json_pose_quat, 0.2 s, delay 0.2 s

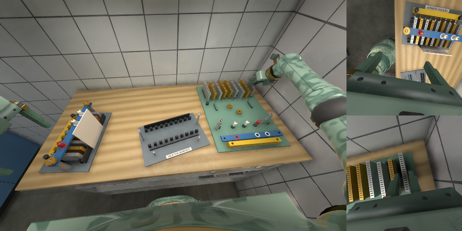R 676 -538 88, 53 0 -85, 0 -100 0, 24. L 301 343 248, 1 0 -100, 98 -18 1, 110. Base. Camera 151 -7 518, 61 -6 -79, -10 -100 0
{"right": {"position": [0.676, -0.538, 0.088], "rotation": [0.002, 0.961, 0.000, 0.278], "gripper": 0.024}, "left": {"position": [0.301, 0.343, 0.248], "rotation": [0.004, 0.767, 0.641, 0.005], "gripper": 0.110}, "base": [0.000, 0.000, 0.000]}

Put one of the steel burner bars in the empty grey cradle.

{"right": {"position": [0.676, -0.538, 0.062], "rotation": [0.004, 0.961, 0.002, 0.278], "gripper": 0.000}}
